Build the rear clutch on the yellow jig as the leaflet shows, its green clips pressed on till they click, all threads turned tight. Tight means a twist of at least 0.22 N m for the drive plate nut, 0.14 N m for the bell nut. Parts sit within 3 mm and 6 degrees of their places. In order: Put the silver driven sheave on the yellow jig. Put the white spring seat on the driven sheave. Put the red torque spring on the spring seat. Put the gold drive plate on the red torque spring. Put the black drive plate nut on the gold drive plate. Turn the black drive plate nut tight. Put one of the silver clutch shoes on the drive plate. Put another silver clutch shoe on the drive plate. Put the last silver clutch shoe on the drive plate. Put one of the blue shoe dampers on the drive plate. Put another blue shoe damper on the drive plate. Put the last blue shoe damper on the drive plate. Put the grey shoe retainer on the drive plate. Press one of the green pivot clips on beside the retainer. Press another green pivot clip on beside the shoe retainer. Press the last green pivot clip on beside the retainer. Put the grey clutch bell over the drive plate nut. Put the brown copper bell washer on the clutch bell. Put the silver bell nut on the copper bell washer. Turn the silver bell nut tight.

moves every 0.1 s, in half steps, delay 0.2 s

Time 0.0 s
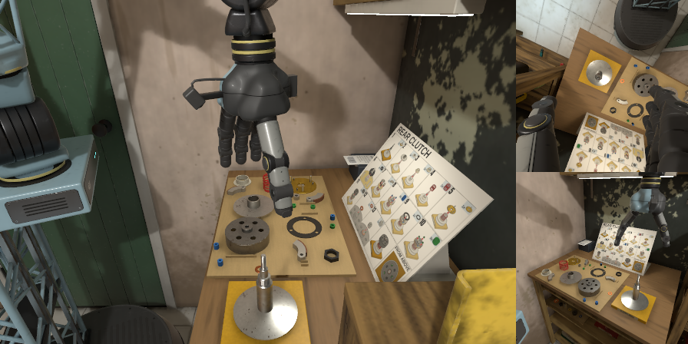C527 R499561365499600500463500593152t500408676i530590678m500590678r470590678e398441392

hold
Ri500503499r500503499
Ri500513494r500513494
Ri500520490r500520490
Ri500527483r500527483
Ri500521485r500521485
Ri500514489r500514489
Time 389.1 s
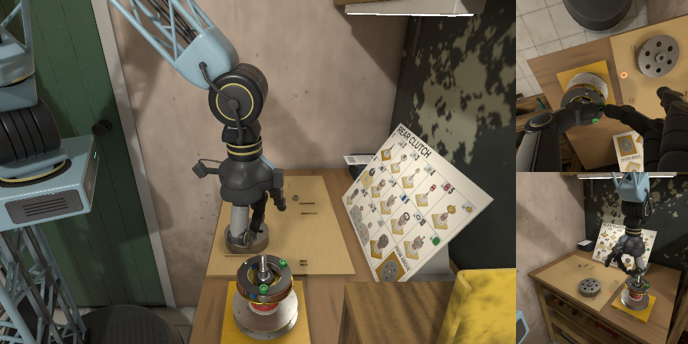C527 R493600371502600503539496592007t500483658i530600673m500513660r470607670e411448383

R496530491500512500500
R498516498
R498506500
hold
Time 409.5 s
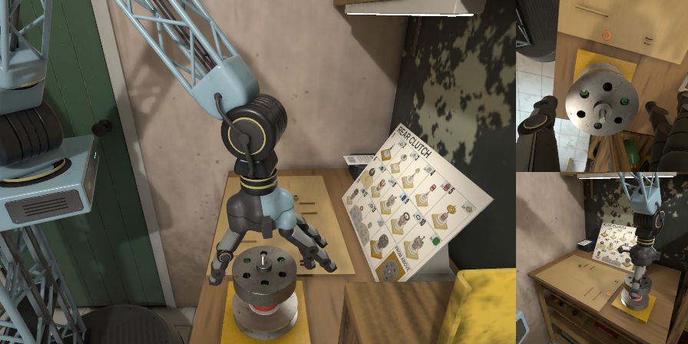C527 R500609362501600500599499516152t500408676i530624657m500590678r470621660e424454386

R500494500t500510500m500491500
R498492500t500510500m500490500
R498490502t500509500m500490500
R499488504t500507500m500490500
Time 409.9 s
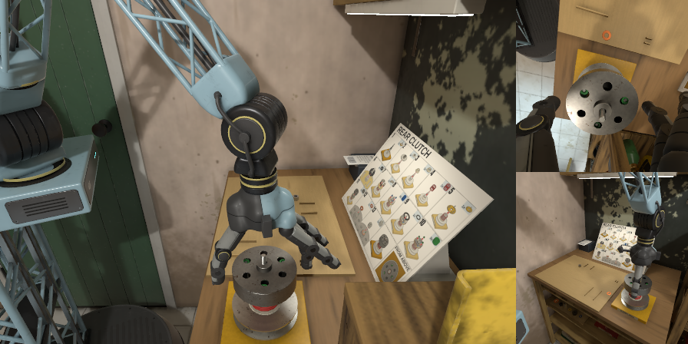C527 R500608362501600500599499516140t500417677i530625657m500580678r470625657e423453387

R499486506500502500500t500506499m500489500
R498486511t500506499m500489500
R497488515t500507499m500502500
R498490517t500508500m500504500
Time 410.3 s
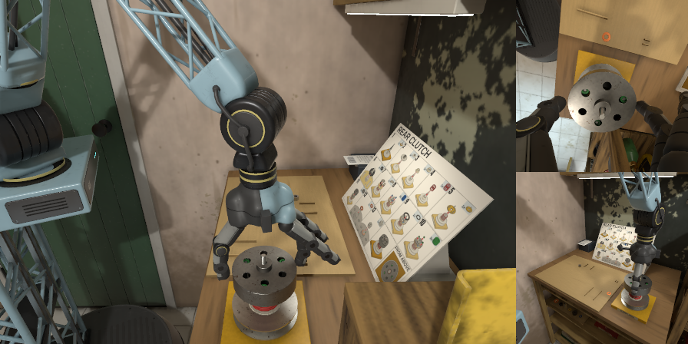C527 R499605363501600500599499515119t500426676i530625657m500568678r470625657e422452388

R499492521500502500500t500508500
R497494523t500508500
R496498528t500508500
R496502528500502498500t500507500
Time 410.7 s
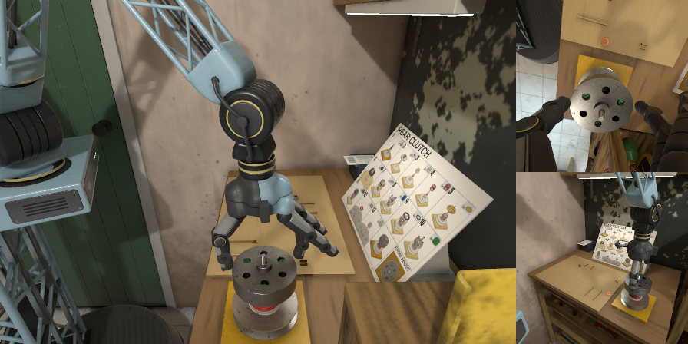C527 R499603367501600500599499514113t500434676i530625657m500570678r470625657e421451391

R498506529t500506500
R498510529
R498514529t500504500
R498516527502502498500t500504500
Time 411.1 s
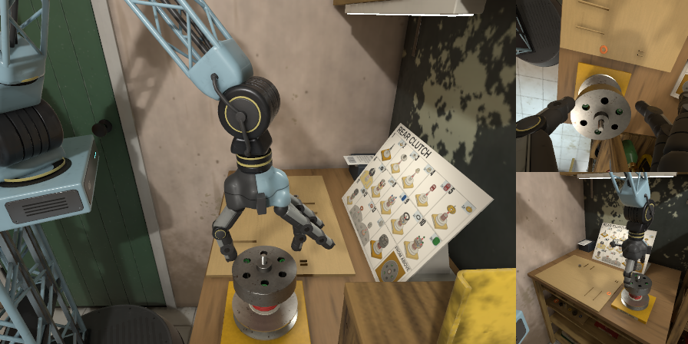C527 R498604372502600500599498514106t500442676i530625657m500571678r470625657e421450393

R497518525t500504500
R497520525
R497522523500502500500t500503500
R497522523t500503500
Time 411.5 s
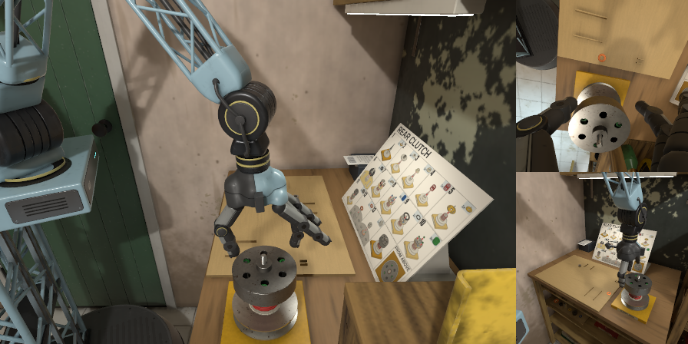C527 R498608378503600500599497513102t500446676i530625657m500571678r470625657e422450395

R497522523500502498500
R497522521t500502500
R498524519502502498500t500502500
R498524519t500502500
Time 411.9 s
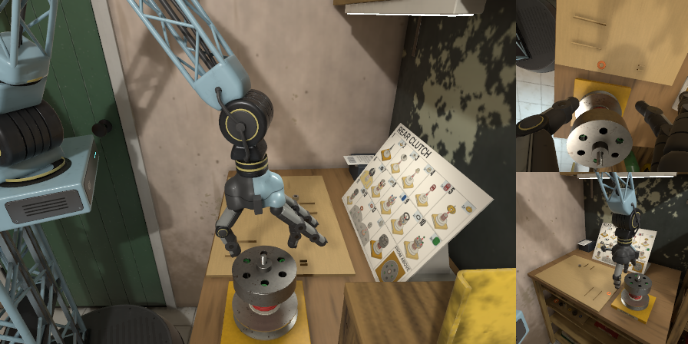C527 R498612382504600500599496511099t500448676i530625657m500571678r470625657e425451397

R499524521t500502500
R499524521500502498500t500505495
R498524519t500508490
R496526517t500510485
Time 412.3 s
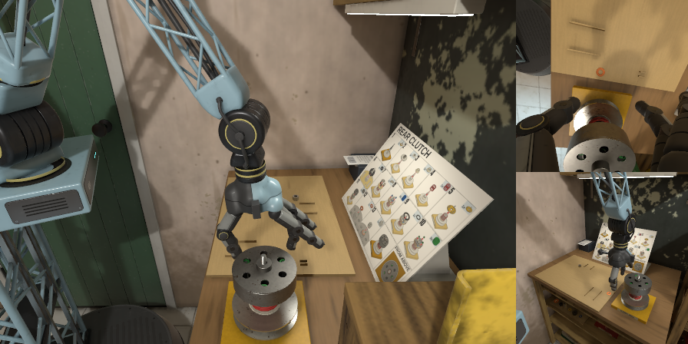C527 R497617386504600501599496511097t500450676i530625657m500571678r470625657e428453397

R498526519t500511486
R498524517500502498500t500510490
R499522515
R497522515
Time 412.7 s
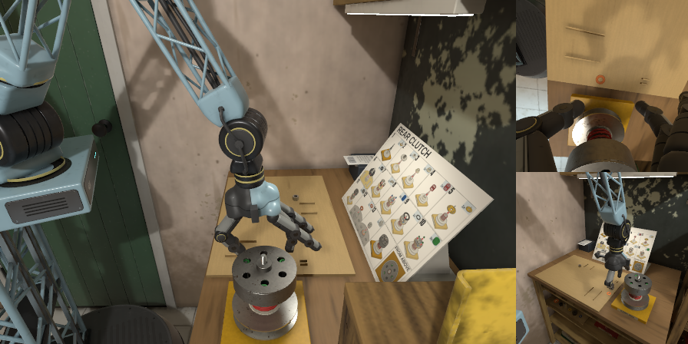C527 R497623390505600500599495509083t500464660i530625657m500571678r470625657e432455399

R497522515500502500500
R499520513
R498518511t500500504m500497501
R500518510502500498500t500501508i500496504m500480501r500497503
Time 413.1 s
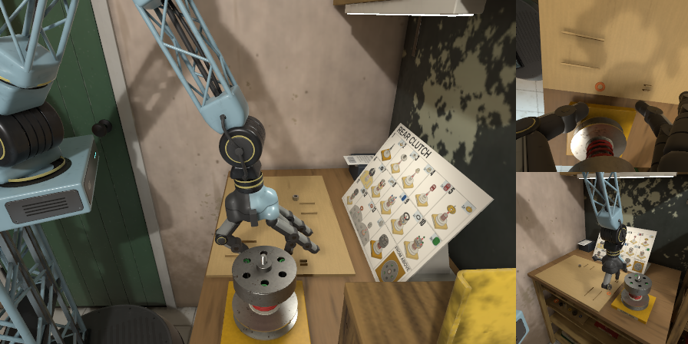C527 R496627393506600500600494508080t500467658i530625657m500571678r470625657e435457400

R500518508t500490508i500500501m500498500r500499500
R499516506500502498500t500494500m500500499r500500499
R499516506t500499494i500501499m500502499r500502498
R499514506t500505493m500494499
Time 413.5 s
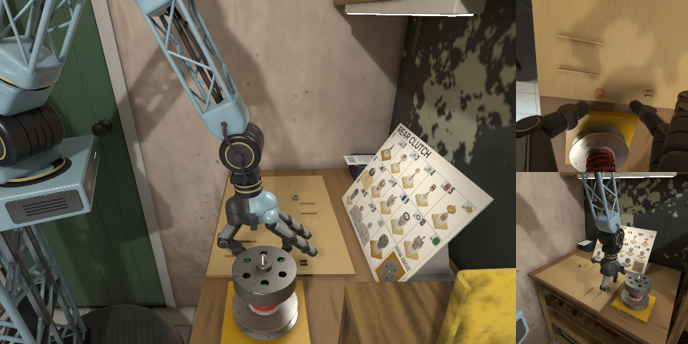C527 R496631395507600501599493508075t500463665i530624658m500562679r470623659e437459400

R499512504t500505496m500491500
R499512504m500490500
R499512504m500489500
R500510502m500489497
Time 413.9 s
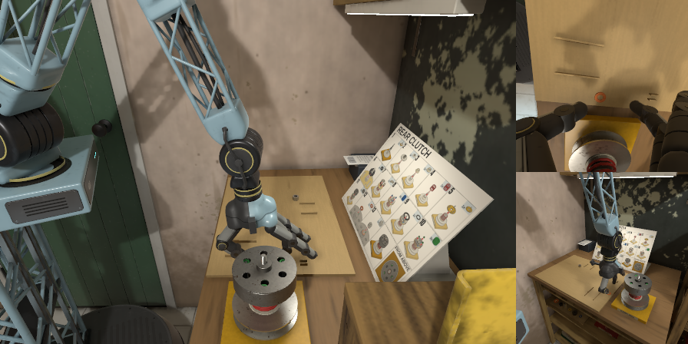C527 R496633396507600500600493507068t500466658i530623659m500557678r470625656e440461401

R500508500m500488491
R500506500t500501500m500489487
R500506500m500490486
Rt500501501m500491491
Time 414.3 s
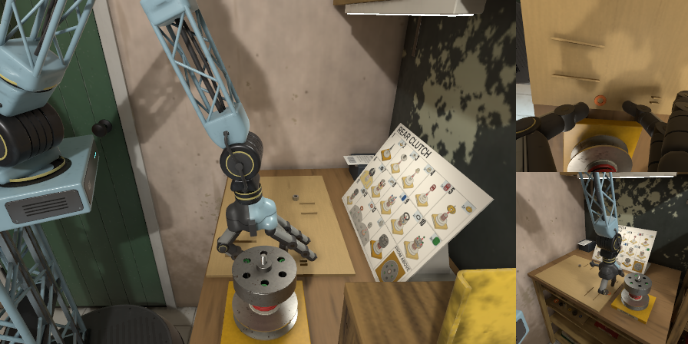C527 R496635396507600500600493507051t500468658i530623659m500541672r470625656e441462401

R500502498t500502501m500490495
R500502498t500503501m500490498
Rt500504501m500494500
Rt500505501m500495500
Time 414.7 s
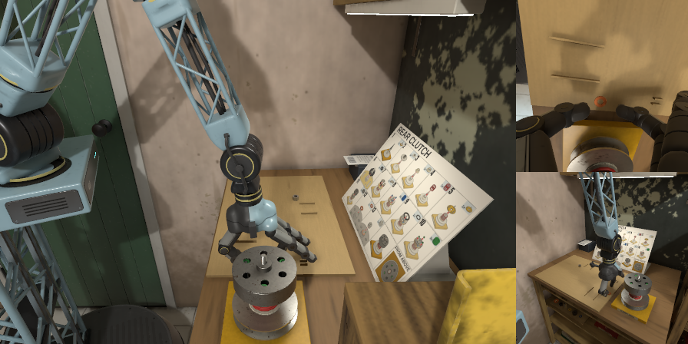C527 R496636396507600500600493507036t500470657i530623659m500529660r470625656e441462401

Rt500506498i500501499m500492496r500498502
Rt500498500i500502498m500499500r500500501
Rt500500501m500500501
Rt500502499i500502498m500495499r500499501
